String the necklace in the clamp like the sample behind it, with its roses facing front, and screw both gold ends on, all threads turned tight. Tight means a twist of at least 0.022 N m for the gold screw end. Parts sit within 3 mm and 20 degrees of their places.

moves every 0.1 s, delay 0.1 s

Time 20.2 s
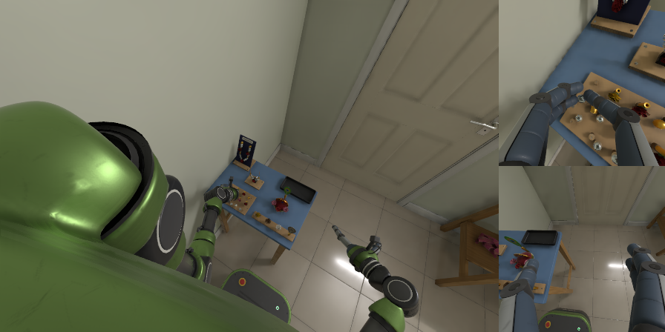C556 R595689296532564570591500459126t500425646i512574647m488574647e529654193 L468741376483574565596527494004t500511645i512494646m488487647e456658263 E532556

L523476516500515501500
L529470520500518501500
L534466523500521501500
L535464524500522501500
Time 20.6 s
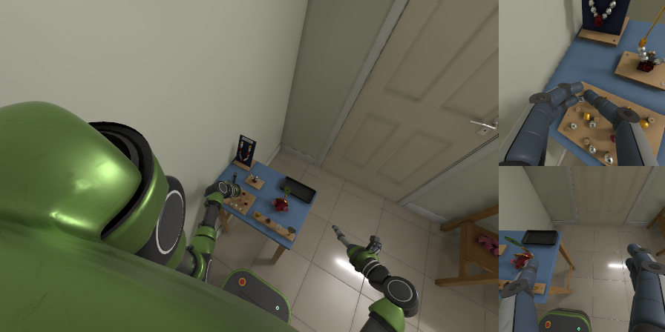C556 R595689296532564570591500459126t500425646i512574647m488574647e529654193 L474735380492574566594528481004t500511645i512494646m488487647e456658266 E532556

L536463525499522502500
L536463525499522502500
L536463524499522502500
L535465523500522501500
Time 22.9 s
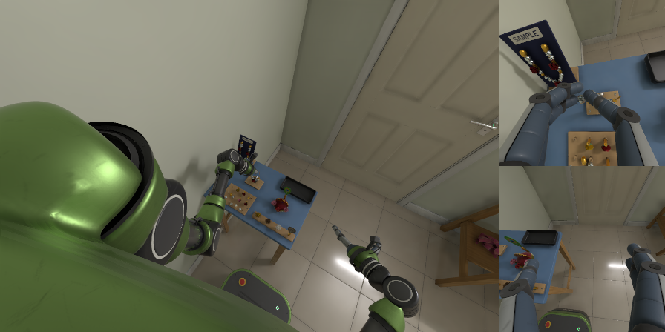C556 R595689296532564570591500459126t500425646i512574647m488574647e529654192 L499717397521575563573531439004t500511645i512494646m488487647e460657288 E532556

hold
hold
L500500499
hold
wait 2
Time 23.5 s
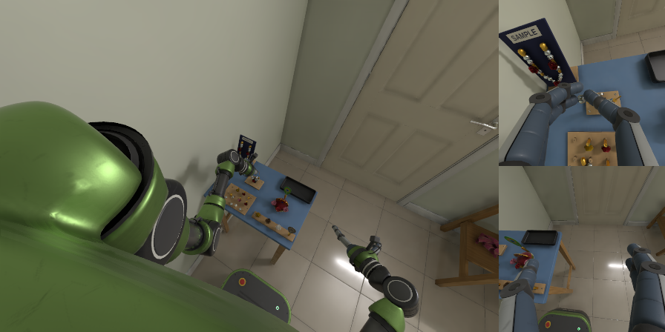C556 R595689296532564570591500459126t500425646i512574647m488574647e529654192 L499718397521575563573531439004t500511645i512494646m488487647e460657289 E532556

L499507499
L499516499
L499523499
L499525499
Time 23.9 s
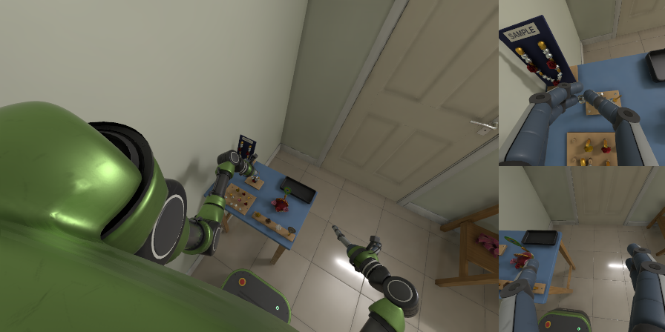C556 R595689296532564570591500459126t500425646i512574647m488574647e529654192 L499720397521575563573531438004t500511645i512494646m488487647e460657289 E532556

L500526499
L500525499
L500520499
L500513499
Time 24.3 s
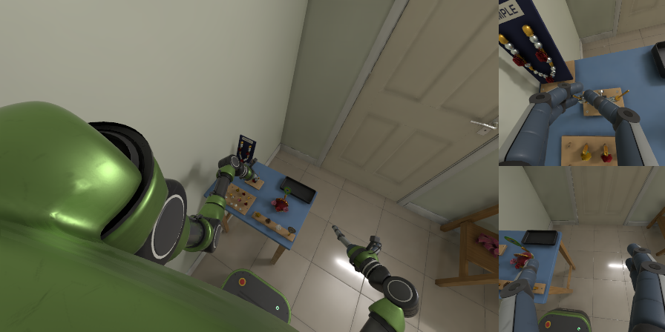C556 R595689296532564570591500459126t500425646i512574647m488574647e529654192 L499729397521575563573531439003t500511645i512494646m488487647e460656291 E532556

L499507499
hold
hold
hold
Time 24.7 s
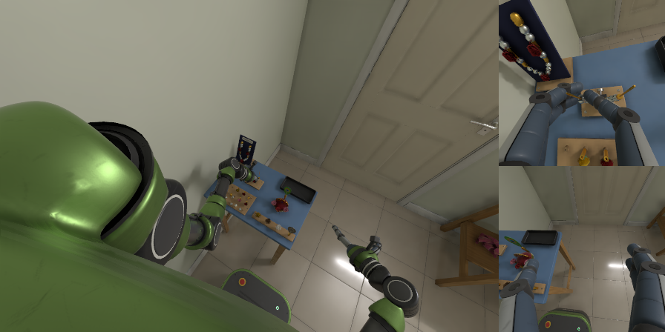C556 R595689296532564570591500459126t500425646i512574647m488574647e529654192 L499732397521575563573531438003t500511645i512494646m488487647e460656292 E532556

Lt500499500m500502499
Lm500501500
Lt500501500i500499500m500499500
Lt500502500i500497500m500497500
Lt500504500i500496500m500496500
Lt500505500i500495500m500495500
Lt500509500i500487501m500492500
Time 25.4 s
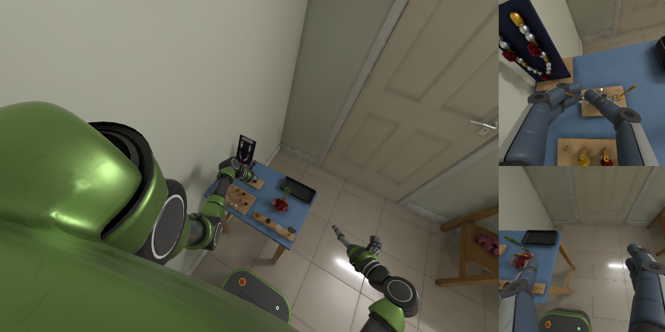C556 R595689296532564570591500459126t500425646i512574647m488574647e529654192 L499732397521575563573531439008t500513645i512492646m488485647e460656292 E532556

Lm500494500
hold
Lt500503500
Li500498500
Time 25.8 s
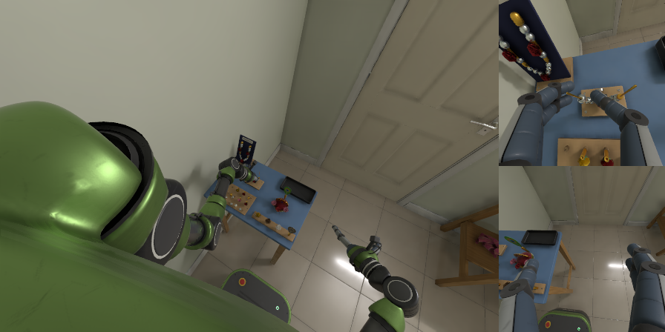C556 R595689296532564570591500459126t500425646i512574647m488574647e529654192 L499732397521575563573531439025t500522645i512480647m488478647e460656292 E532556

hold
hold
L500492499t500496500i500504500m500504500
L500483499t500498499i500502499m500502499
L499469497i500502499m500502499
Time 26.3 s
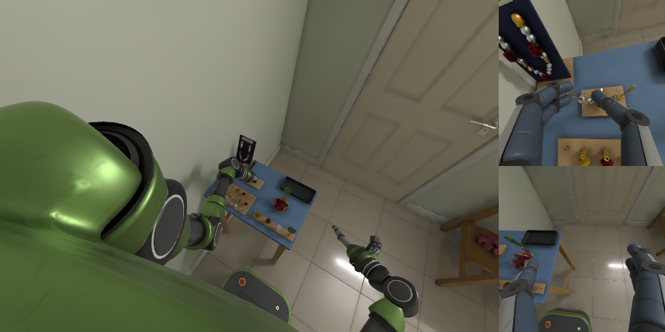C556 R595689296532564570591500459126t500425646i512574647m488574647e529654192 L499731397521575563573531439025t500522645i512480647m488479647e460656292 E532556

L497460492t500500501i500501500m500501500
L491468479501494499500t500499500i500501500m500502500
L485483464502487499500
L479503452503481499500t500498500i500501500m500501500
